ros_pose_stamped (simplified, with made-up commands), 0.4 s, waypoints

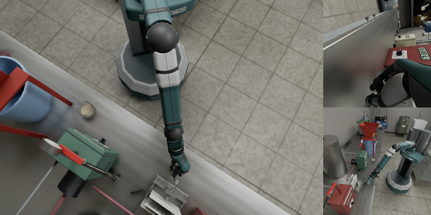R 811 -43 653, 36 -48 -80, 81 59 1, 1, tips 16 30 126, 22 55 124, 5 37 72. Camera 757 -92 1637, -25 6 -97, 22 98 0
pose: {position: {x: 0.8106, y: -0.0428, z: 0.6532}, orientation: {x: 0.433, y: 0.845, z: -0.138, w: 0.282}}
gripper: {position: 0.0005}
thumb: {thumb_x: 0.0156, thumb_y: 0.0304, thumb_z: 0.1257}
index: {index_x: 0.0217, index_y: 0.0549, index_z: 0.1239}
middle: {middle_x: 0.0051, middle_y: 0.0370, middle_z: 0.0718}

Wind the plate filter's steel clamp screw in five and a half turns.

pose: {position: {x: 0.8607, y: 0.0048, z: 0.6632}, orientation: {x: 0.436, y: 0.845, z: -0.114, w: 0.287}}
gripper: {position: 0.0000}
thumb: {thumb_x: 0.0154, thumb_y: 0.0390, thumb_z: 0.1239}
index: {index_x: 0.0214, index_y: 0.0527, index_z: 0.1231}
middle: {middle_x: 0.0070, middle_y: 0.0380, middle_z: 0.0653}
